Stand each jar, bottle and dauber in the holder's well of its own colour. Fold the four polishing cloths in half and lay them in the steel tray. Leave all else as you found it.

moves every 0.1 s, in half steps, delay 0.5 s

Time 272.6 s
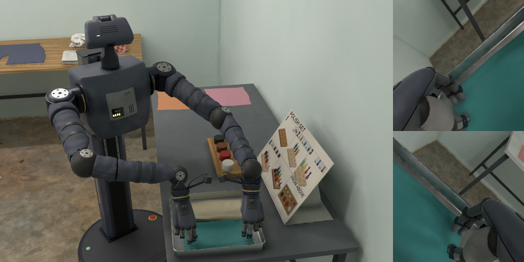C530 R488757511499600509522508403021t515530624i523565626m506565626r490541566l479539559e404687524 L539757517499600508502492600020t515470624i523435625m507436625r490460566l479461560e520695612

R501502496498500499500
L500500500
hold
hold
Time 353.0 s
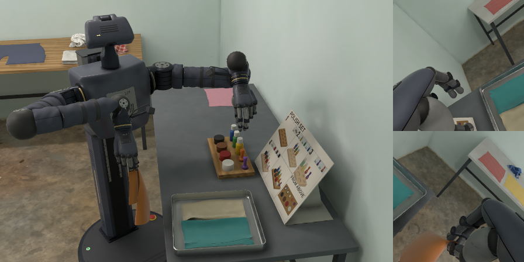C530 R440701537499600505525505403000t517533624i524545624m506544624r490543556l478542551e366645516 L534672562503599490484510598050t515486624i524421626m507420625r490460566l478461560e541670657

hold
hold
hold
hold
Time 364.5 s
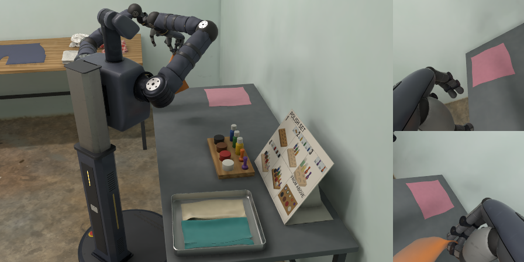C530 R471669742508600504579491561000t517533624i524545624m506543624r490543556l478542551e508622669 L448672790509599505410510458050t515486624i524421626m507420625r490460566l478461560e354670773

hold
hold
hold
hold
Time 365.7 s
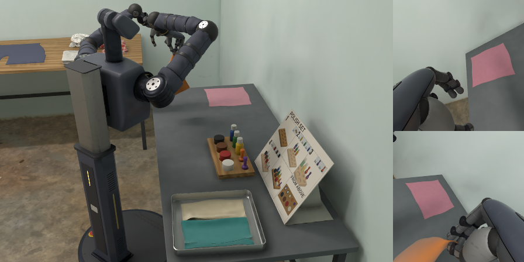C530 R471669742508600504579491561000t517533624i524545624m506543624r490543556l478542551e508622669 L448672790509599505410510458050t515486624i524421626m507420625r490460566l478461560e354670773

hold
hold
hold
hold
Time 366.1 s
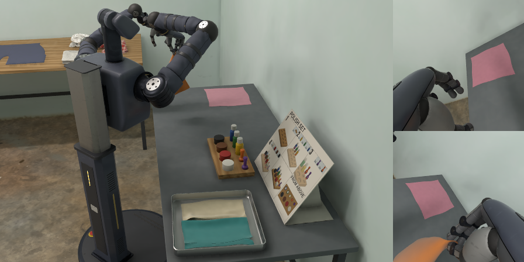C530 R471669742508600504579491561000t517533624i524545624m506543624r490543556l478542551e508622669 L448672790509599505410510458050t515486624i524421626m507420625r490460566l478461560e354670773

hold
hold
hold
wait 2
R504502508 L502502507
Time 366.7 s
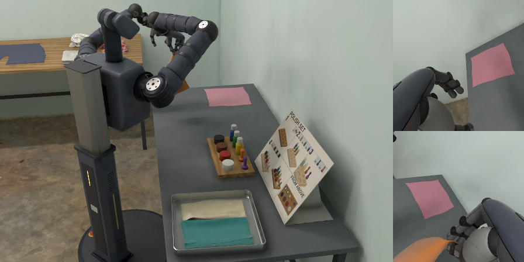C530 R471669742508600504579491561000t517533624i524545624m506543624r490543556l478542551e508622669 L448672790509599505410510458050t515486624i524421626m507420625r490460566l478461560e354670773

R509504517 L506504515
R517508531500498500500 L512508524
R521510539 L516510532500498500500
R523514545500498500500 L518514539
R526516548500496500500 L517516541499498502500
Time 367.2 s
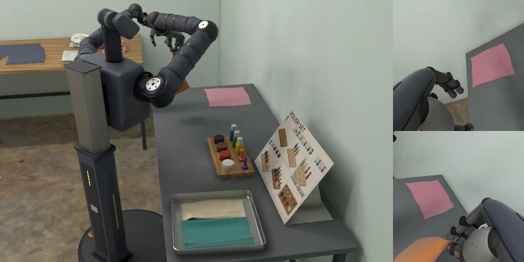C530 R472669742508600504579491561000t517533624i524545624m506543624r490543556l478542551e508623670 L448672791509599505410510458050t515486624i524421626m507420625r490460566l478461560e354670773

R528518549 L516516542
R528520549502498501500 L517516543500498500500
R526522548502498501500e494516518 L518518542
R526524548501496498500 L517520541502498501500
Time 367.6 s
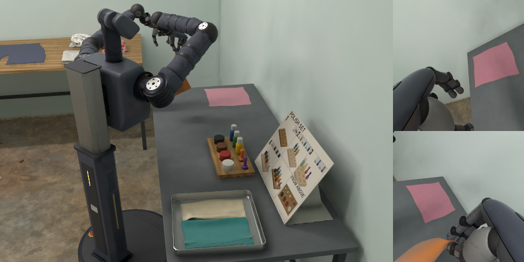C530 R476671750508600504578491562000t517533624i524545624m506543624r490543556l478542551e507626673 L451675797509599505410510458051t515486624i524421626m507420625r490460566l478461560e358671773

R526526545 L518520539502498501500
R524528544502498501500 L517522541
R527530543502498501500 L517522541500498500500
R527534541 L515524539
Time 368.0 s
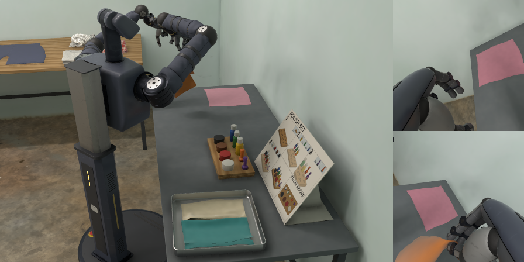C530 R481675761507600504577492563000t517533624i524545624m506543624r490543556l478542551e507630677 L454678807508600504410509457051t515486624i524421626m507420625r490460566l478461560e362671774

R525536539501496498500 L516526538500498500500
R525538537 L515526537
R524542534 L515528537501498498500
R524544531502498501500e493526515 L513530535501496498500
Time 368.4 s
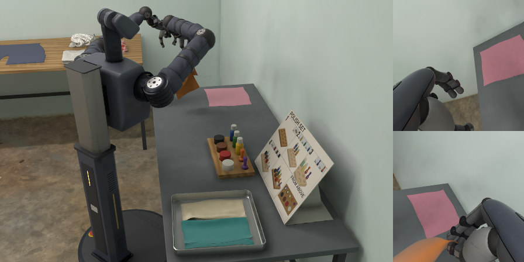C530 R487681770507600504576492565000t517533624i524545624m506543624r490543556l478542551e505636681 L458683815507600505411508456051t515486624i524421626m507420625r490460566l478461560e368672774

R522546527 L514532534
R519548522501498498500 L511532529
R510550507501498498500 L503532510502498501500
R502550491 L496532489e476512499
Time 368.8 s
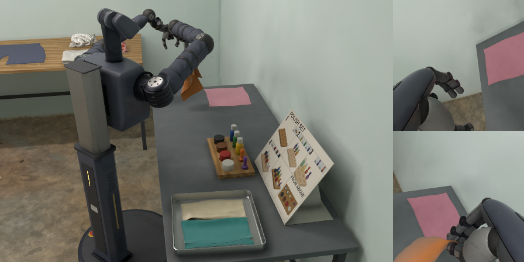C530 R492690779507600504575492566000t517533624i524545624m506543624r490543556l478542551e504643686 L461689824507600504411508455051t515486624i524421626m507420625r490460566l478461560e373674774

R496542469500498500500 L487526470500498500500e463518499
R492532454 L483516459e458520498
R491524446 L482512454500498500500e457518497
R490520444 L482510454e457510497
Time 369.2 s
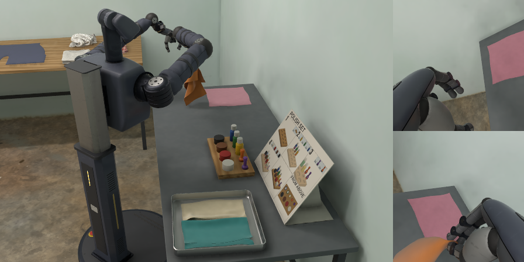C530 R496700783507600505574491567000t517533624i524545624m506543624r490543556l478542551e503648688 L463696829507600505412508453051t515486624i524421626m507420625r490460566l478461560e377676774

R493520444500498500500 L485512453
R493522444 L487512455
R494524445e526496472 L491512453
R497526445 L495512454
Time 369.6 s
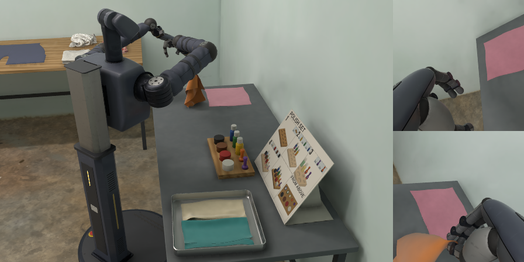C530 R495708775507600505573491568000t517533624i524545624m506543624r490543556l478542551e510650683 L460700822507600505413509452051t515486624i524421626m507420625r490460566l478461560e368679774

R503526447 L499514452
R505528448 L501516453
R509528449 L505514454
R512528449 L507514455
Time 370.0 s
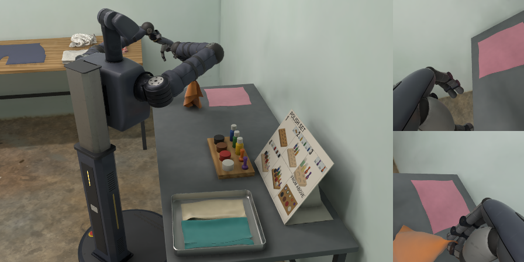C530 R493713763507600506572491569000t517533624i524545624m506543624r490543556l478542551e516649677 L458703812507600506413509452051t515486624i524421626m507420625r490460566l478461560e361681773

R514524455e523506470 L509512459
R511520463e515500477 L508510466500498500500
R508514473 L507506475
R506508482 L505504484
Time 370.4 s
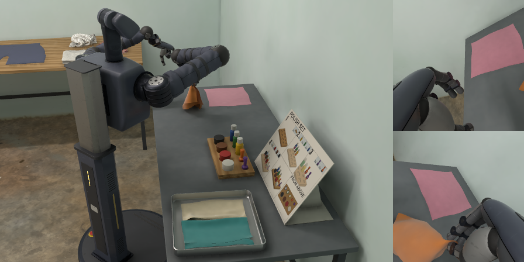C530 R494719752507600506572491568000t517533624i524545624m506543624r490543556l478542551e522650671 L458706802507600505413509452051t515486624i524421626m507420625r490460566l478461560e358683772

R504504491
L501502496
hold
L500500500
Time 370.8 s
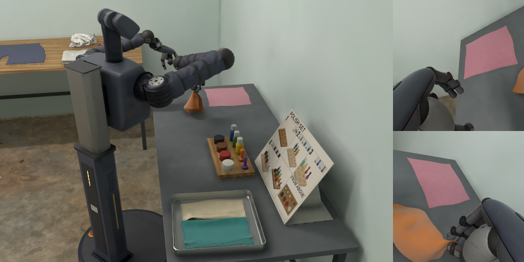C530 R497723744507600506572491569000t517533624i524545624m506543624r490543556l478542551e526651666 L460708794507600506413509451051t515486624i524421626m507420625r490460566l478461560e358685772

hold
hold
R500500500
hold
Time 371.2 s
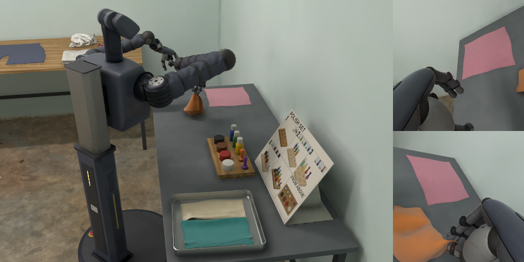C530 R497724742507600505572491569000t517533624i524545624m506543624r490543556l478542551e527652665 L460709793507600505413509451051t515486624i524421626m507420625r490460566l478461560e358685772

hold
hold
hold
hold
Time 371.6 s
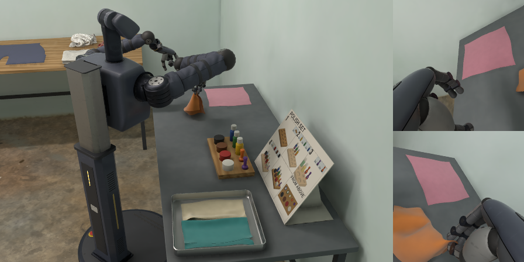C530 R497724742507600505572491569000t517533624i524545624m506543624r490543556l478542551e527652665 L460709793507600505413508451051t515486624i524421626m507420625r490460566l478461560e359685772

hold
hold
hold
hold
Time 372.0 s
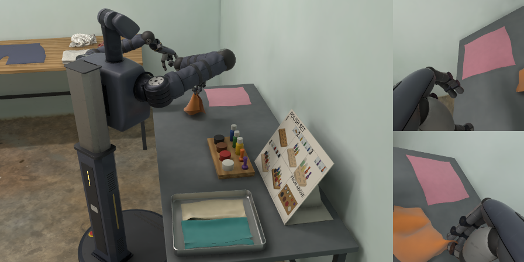C530 R497724742507600505572491569000t517533624i524545624m506543624r490543556l478542551e527652665 L460709793507600505413509451051t515486624i524421626m507420625r490460566l478461560e359685772

hold
hold
hold
hold
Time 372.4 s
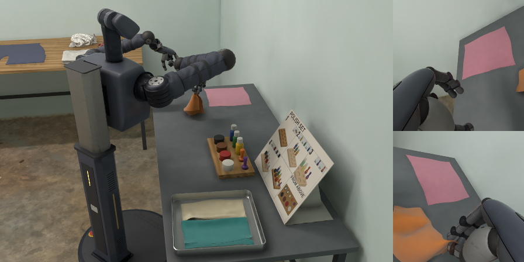C530 R497724742507600505572491569000t517533624i524545624m506543624r490543556l478542551e527652665 L460709793507600505413509451051t515486624i524421626m507420625r490460566l478461560e359685772

R505502494 L505502494
R510504487 L510504487
R519508479 L519506479
R525510474 L523508473
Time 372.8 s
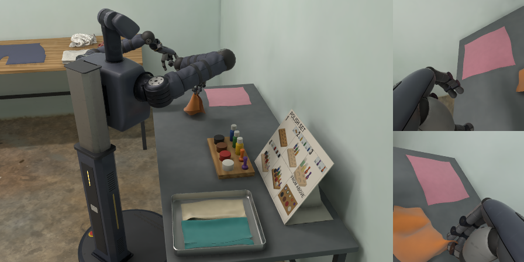C530 R497724742507600505572491569000t517533624i524545624m506543624r490543556l478542551e527652665 L460709793507600505413509451051t515486624i524421626m507420625r490460566l478461560e359685772

R529510469 L527512468
R530512467 L531512466500502500500
R531512466e518500461 L532510464
R531514466 L532510464e530502500
R531512466 L532510464
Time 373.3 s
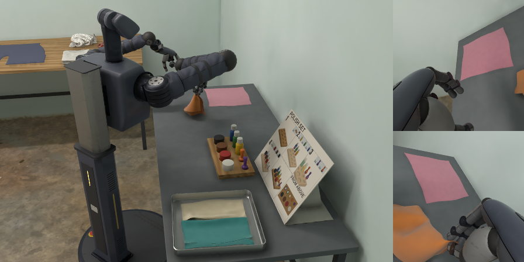C530 R500725739507600505572491569000t517533624i524545624m506543624r490543556l478542551e529653660 L463710790507600505413509451051t515486624i524421626m507420625r490460566l478461560e362686772

R531512466 L531508466
R531512466 L532510464
R533512467 L534508466
R533514467 L534508466
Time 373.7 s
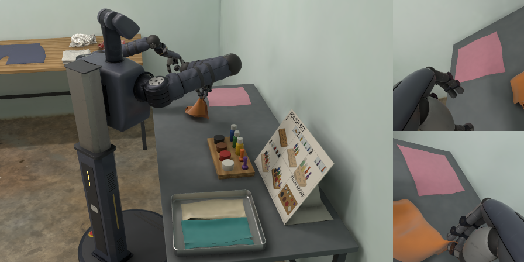C530 R507727733507600505572491569000t517533624i524545624m506543624r490543556l478542551e533653652 L469712783507600505413508452051t515486624i524421626m507420625r490460566l478461560e368688772

R533514467 L534508466
R533512467e510504454 L533508467
R530512467e507502458 L533508467
R527510471e505504464 L530506470
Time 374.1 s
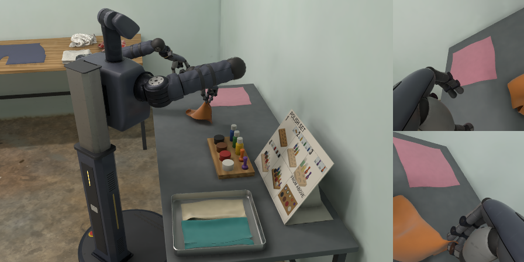C530 R514730725507600505572491569000t517533624i524545624m506543624r490543556l478542551e537655643 L476714775507600505413508452051t515486624i524421626m507420625r490460566l478461560e375689772

R524508475 L525504474
R518508483 L516504482
R511506489 L511502489
hold
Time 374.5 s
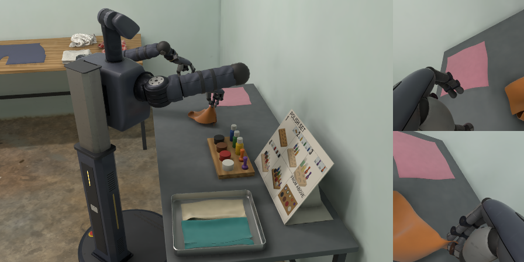C530 R521733718507600505572491569000t517533624i524545624m506543624r490543556l478542551e539657633 L484716768507600505413508452051t515486624i524421626m507420625r490460566l478461560e383691770

R501500498 L501500498
hold
hold
hold
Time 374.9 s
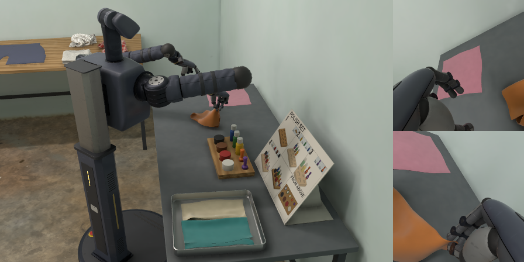C530 R525735714507600505572491569000t517533624i524545624m506543624r490543556l478542551e540658628 L489717763507600505413508452051t515486624i524421626m507420625r490460566l478461560e388691769

hold
L497510498499502502500
L492522494499506504500
L488538493498510509500
L486548489499512512500
L487558487497514513500e494512498
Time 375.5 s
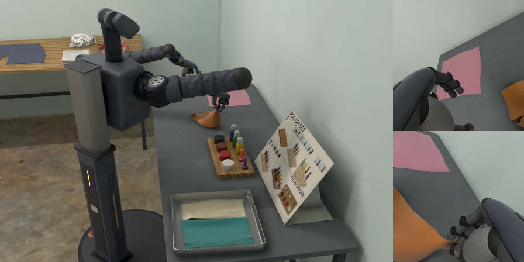C530 R526735713507600505572491569000t517533624i524545624m506543624r490543556l478542551e540658628 L489717763507600505413509452051t515486624i524421626m507420625r490460566l478461560e389691769

L488564486499516514500e497514498
L491568486500514513500e499518494
L496568482500512510500
L501568483501510508500
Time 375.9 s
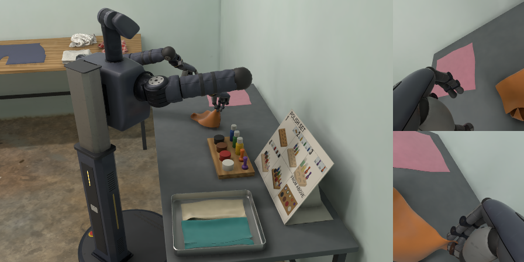C530 R526735713507600505572491569000t517533624i524545624m506543624r490543556l478542551e540658628 L487724761501600504410503457051t515486624i524421626m507420625r490460566l478461560e387694768

L503566482501510508500
L506560482501508508500
L508550486501506506500
L506536489
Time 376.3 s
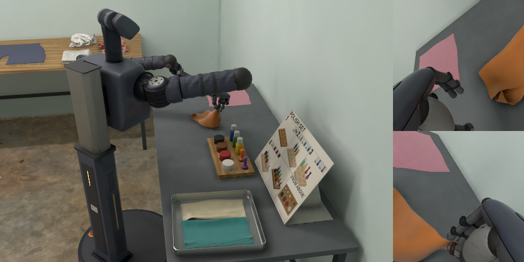C530 R526735713507600505572491569000t517533624i524545624m506543624r490543556l478542551e540658628 L485739758492600504406494467051t515486624i524421626m507420625r490460566l478461560e387698767

L502524494500502500500
L501510496
L501504498
hold
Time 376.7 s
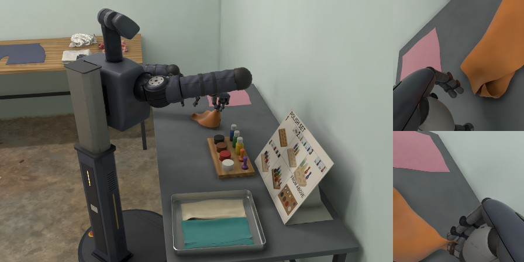C530 R526735713507600505572491569000t517533624i524545624m506543624r490543556l478542551e540658628 L486752755487599505404489473051t515486624i524421626m507420625r490460566l478461560e390703764

hold
L500500500502500501500
L499502502
L499506502
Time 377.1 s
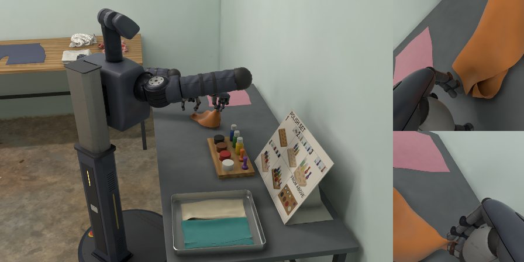C530 R526735713507600505572491569000t517533624i524545624m506543624r490543556l478542551e540658628 L486755754487599505404489474051t515486624i524421626m507420625r490460566l478461560e391704763

L498510503
L498512503
L499512502
L500512500
L500512500
L500510500
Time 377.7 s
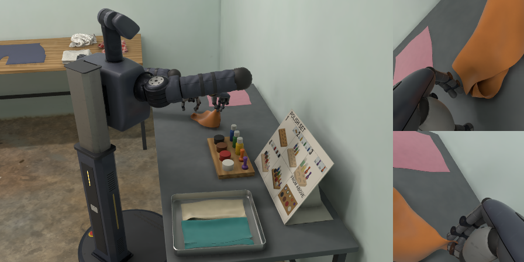C530 R526735713507600505572491569000t517533624i524545624m506543624r490543556l478542551e540658628 L486756754486599506404488474051t515486624i524421626m507420625r490460566l478461560e391705763

L500508500
L498506499
L498506499
hold
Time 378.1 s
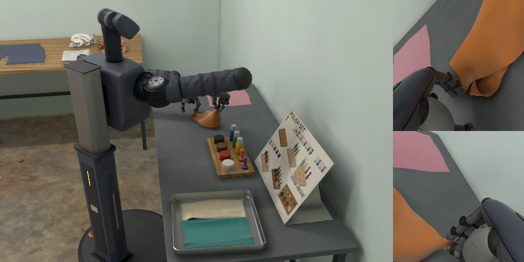C530 R526735713507600505572491569000t517533624i524545624m506543624r490543556l478542551e540658628 L486758755486599506404488473051t515486624i524421626m507420625r490460566l478461560e390706763

hold
L500500500502500501500
hold
hold
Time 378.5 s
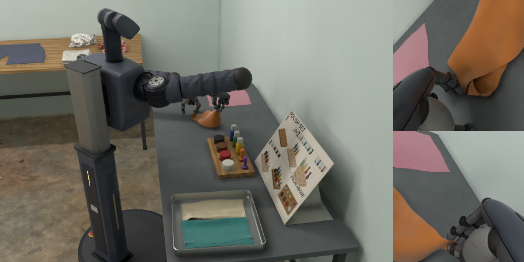C530 R526735713507600505572491569000t517533624i524545624m506543624r490543556l478542551e540658628 L486760754486599506404488474051t515486624i524421626m507420625r490460566l478461560e390706762

L502494504t500496500i500504500m500504500
L505486506497500500500t500495500i500505500m500505500
L512478507494502501500t500495500i500505500m500505500
L520474507493502502500t500496500i500504500m500504500
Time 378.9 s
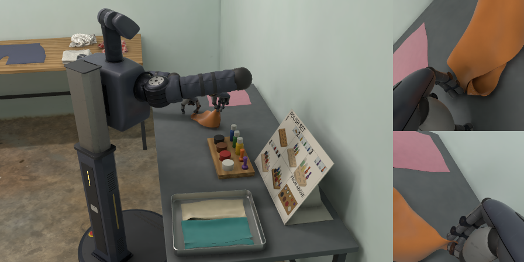C530 R526735713507600505572491569000t517533624i524545624m506543624r490543556l478542551e540658628 L486760754486599506404488474050t515486624i523421626m507420625r490460566l478461560e391706762

L525472507493502502500t500496500m500502500e526478502
L532474504490502503500t500498500m500502500e531478499
L538478499489502501500t500495499i500504499m500503499r500500499
L541484496492502501500t500501500i501500500m500501500r500500501
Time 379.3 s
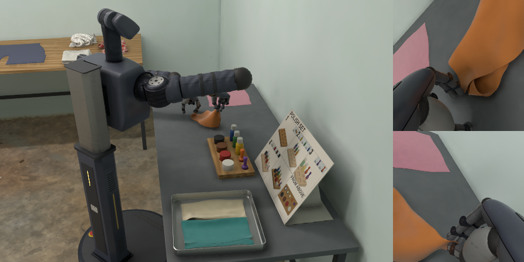C530 R526735713507600505572491569000t517533624i524545624m506543624r490543556l478542551e540658628 L487759755486599505404487474043t515482624i523425626m507424625r490460566l478461560e392705763

L540488493493502502500t500501500i500499500r500500501
L542492492493502502500m500499501
L542498492495504504500
L540506490496504505500
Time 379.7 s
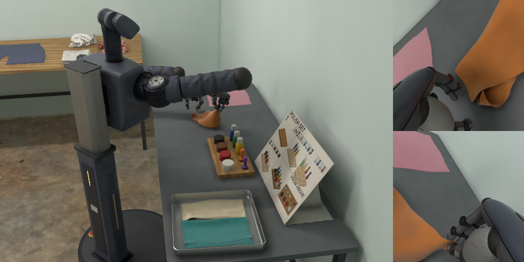C530 R526735713507600505572491569000t517533624i524545624m506543624r490543556l478542551e540658628 L493753756484599499404484476036t515478624i523428626m507427625r490460566l478461560e398701762

L536512490498504506500r500500499
L527514491499504504500
L518512493500502503500
L511508496500502503500
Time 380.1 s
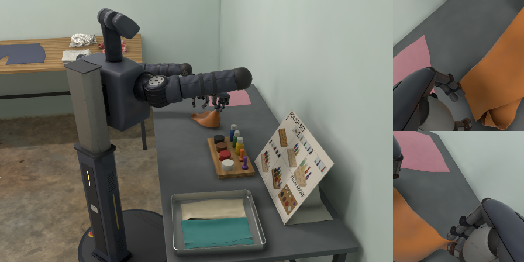C530 R526735713507600505572491569000t517533624i524545624m506543624r490543556l478542551e540658628 L501751755482598494404481479036t515479624i524428625m507428625r490460567l478461560e408699758

hold
hold
L500500500
hold
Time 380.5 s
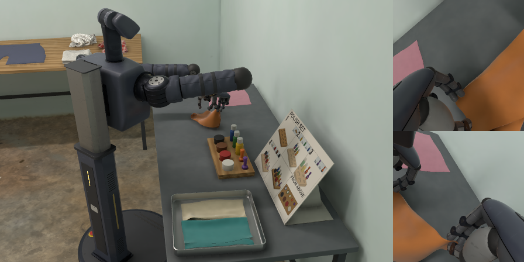C530 R526735713507600505572491569000t517533624i524545624m506543624r490543556l478542551e540658628 L508753753478597493404477482036t515479624i523428625m507428625r490460566l479461560e416699753

hold
L503500500500496500500
L507500500500492500500
L512500501500488500500
L514502501501486498500
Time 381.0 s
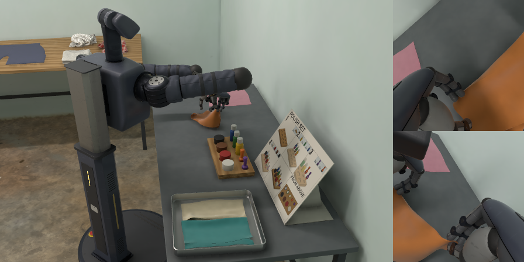C530 R526735713507600505572491569000t517533624i524545624m506543624r490543556l478542551e540658628 L509754752477597493404476483036t515479624i523428625m507428625r490460566l479461560e417698752

L516506502501482498500
L514510501500482500500
L510514500500484500500
L507518500500488500500
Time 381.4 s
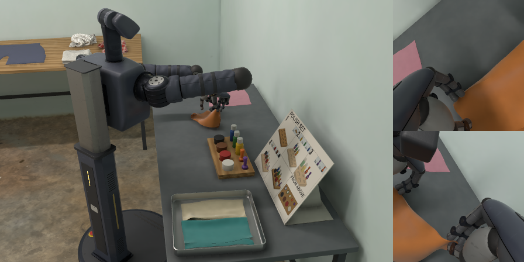C530 R526735713507600505572491569000t517533624i524545624m506543624r490543556l478542551e540658628 L511754752477597492405476478036t515479624i523428625m507428625r490460566l479461560e419698751

L503518500
L500514500500496500500
L499510502
L500508500
